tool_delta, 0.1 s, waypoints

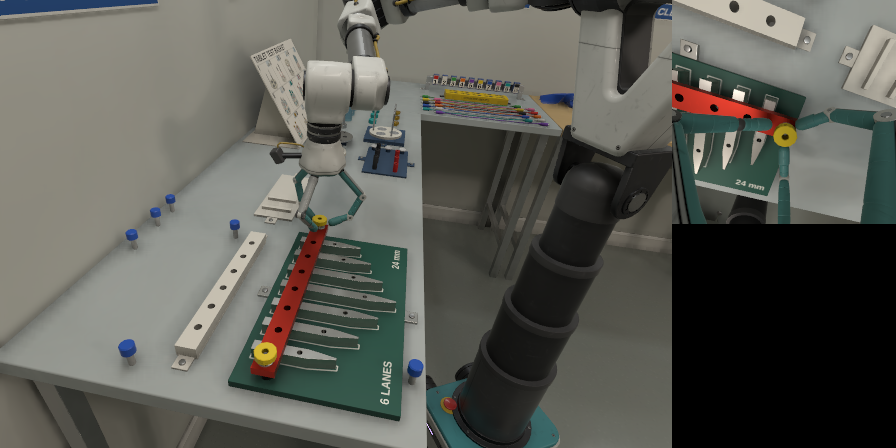R -6 443 656, 0 100 0, 37 0 93, 35, tips 0 -24 168, 21 12 167, -21 12 168. Base. Camera 473, 4 54 84, 100 -7 0

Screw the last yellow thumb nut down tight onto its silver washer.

R500501500500500500498t500500500i500499500m501500499 B500500500
